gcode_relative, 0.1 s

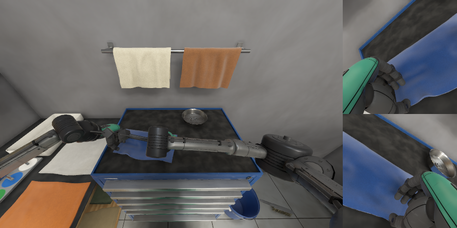R 388 46 163, 2 9 -100, 98 -19 0, 26, tips 15 26 125, 21 67 125, 4 67 125, -12 68 122, -27 70 109. L 418 228 163, -2 -9 -100, -98 20 0, 26, tips 15 -27 124, 21 -68 126, 4 -68 125, -12 -68 121, -28 -70 109. Base. Head 0 36. Camera 101 0 578, 79 0 -61, 0 -100 0

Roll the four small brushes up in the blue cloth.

T1 G91 G1 X4.9 Y0.0 Z-0.7 A0.0 B0.0 C0.0 S25.7
T2 G91 G1 X4.1 Y0.5 Z0.0
M100 (base) -4.2 0.0 0.0
